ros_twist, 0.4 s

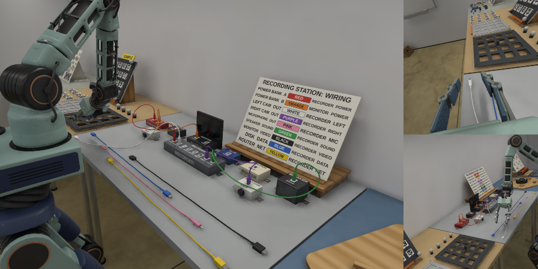R 278 446 110, -12 80 -59, 99 16 1, 60. Base. Camera -103 -822 533, 61 70 -37, 76 -64 3

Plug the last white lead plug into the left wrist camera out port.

twist: {linear: {x: -0.042, y: 0.057, z: -0.075}, angular: {x: 0.07, y: 0.01, z: -0.16}}
gripper: {position: 0.060}
cmd_vel: {linear: {x: 0.000, y: 0.000}, angular: {z: 0.000}}
